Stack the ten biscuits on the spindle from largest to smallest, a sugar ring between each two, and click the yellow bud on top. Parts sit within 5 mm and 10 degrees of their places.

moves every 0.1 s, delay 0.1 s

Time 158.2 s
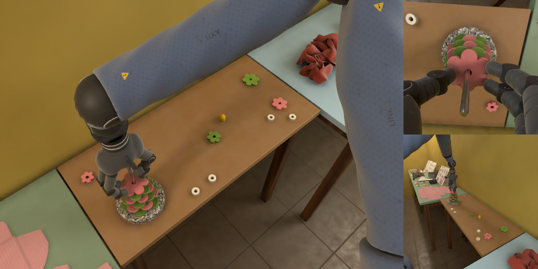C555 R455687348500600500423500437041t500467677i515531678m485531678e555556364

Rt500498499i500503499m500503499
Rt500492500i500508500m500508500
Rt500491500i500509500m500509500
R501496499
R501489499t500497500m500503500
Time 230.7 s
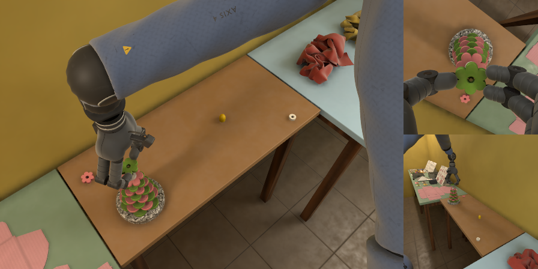C555 R456672349500600499465499406036t500471660i515529661m485529660e561549360

R500508499
R501510498
R501512498
R501511499
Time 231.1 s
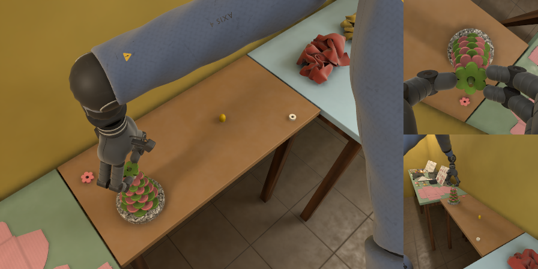C555 R456677348500600499465499406036t500471660i515529661m485529660e560551361

R501508499
R501503499
hold
hold
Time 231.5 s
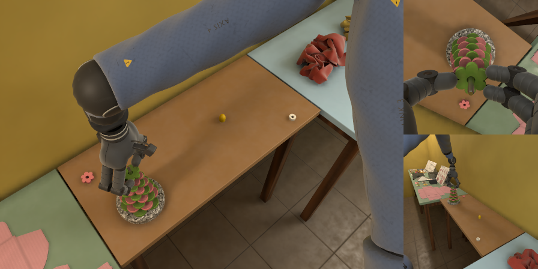C555 R456680349500600499465499406036t500471660i515529661m485529660e559552362

R501499499t500507496i500495498m500495498
R501500499t500502499i500498500m500498500
Rt500499500i500501500m500501500
Rt500498500i500502500m500502500
R501499499t500496500i500504500m500504500
R501497499t500495500i500505500m500505500
R501493499t500492503i500507503m500507504
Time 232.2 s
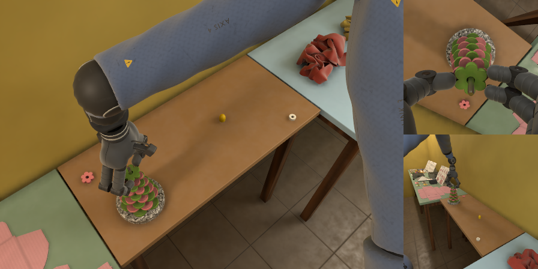C555 R456680349500600499465499406043t500467659i515532661m485532660e559553362

R501490499t500495502i500505502m500505502
R501489498
R501491498
R500494499
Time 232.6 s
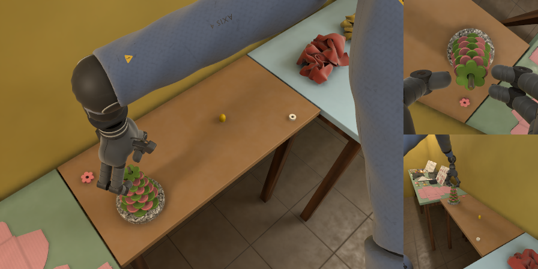C555 R456676348500600499465499406052t500462661i515537663m485537663e560551361

hold
hold
hold
R501489499t500505497i500495497m500495497
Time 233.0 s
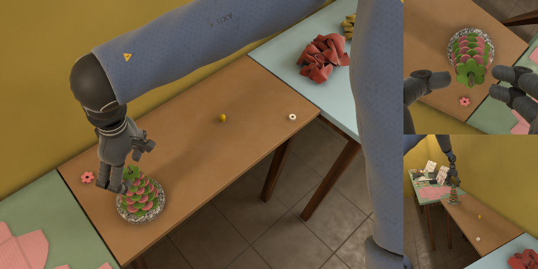C555 R456676349500600499465499406052t500462661i515537663m485537663e560551361

R501477499t500512497i500488497m500488497
R502463498t500503498i500498500m500498500
R504456500i500499499m500499499
R516465508500501500500t500504500i500496500m500495500
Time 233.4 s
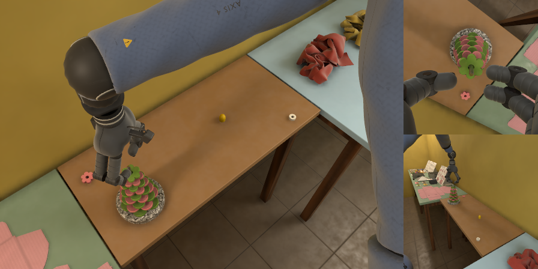C555 R457662349499600499465499406041t500468659i515531661m485531661e565545357

R529482518t500508499i500495498m500496498
R538500524499502500500t500505500i500496500m500497500
R542512526499503499500t500500499i500499499m500499499
R543517526500504499500t500501499i500497499m500497499
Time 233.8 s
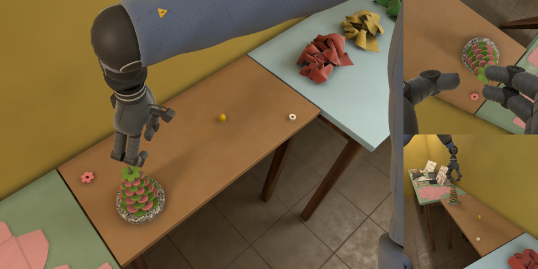C555 R472661358499600498462498407031t500473658i515527660m485527660e581549362

R542517525501504499500t500498500i500499500m500499500e535509506
R543518525501504499500t500502499i500497499m500497499e534500497
R543517525501505499500t500500501i500500501m500500501e534504499
R543518525500505500500t500503499i500497499m500498499e535513504
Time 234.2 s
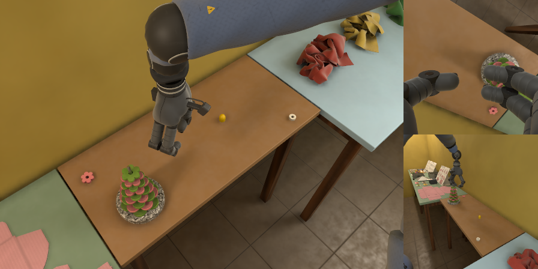C555 R489669370499600498456498410029t500474658i515525659m485525659e597553363

R543519526500504500500t500501500i500499500m500500501
R543519526500504500500t500500501i500500501
R542518525501504499500t500499501i500501501
R542517524501504499500
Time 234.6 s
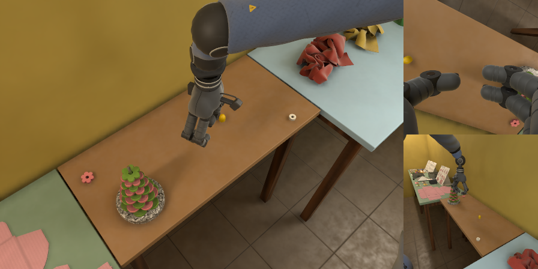C555 R508678381498600497451497413028t500474658i515524660m485525660e613558363

R542518525500505500500
R542518526500505500500
R542518526501504500500
R542517525501504499500e519500492
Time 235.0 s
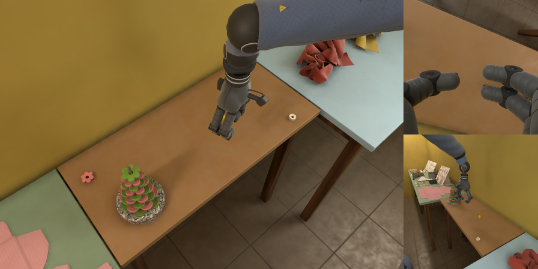C555 R526687393497600497445496416029t500474659i515524660m485525660e626560360

R542517525500504500500e517501493
R543517525500505500500
R542518525501505500500
R542518525501504500500
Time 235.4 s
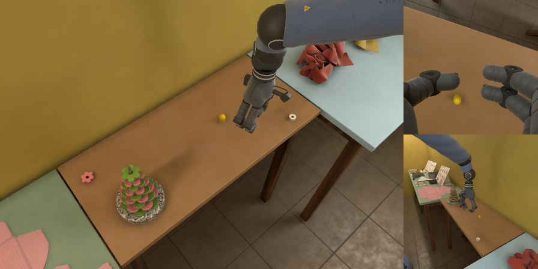C555 R544695404497600497440495420029t500474659i515524660m485525660e634561357

R542517525500504500500
R542517526500504500500
R541518525501504499500
R541519525501504499500
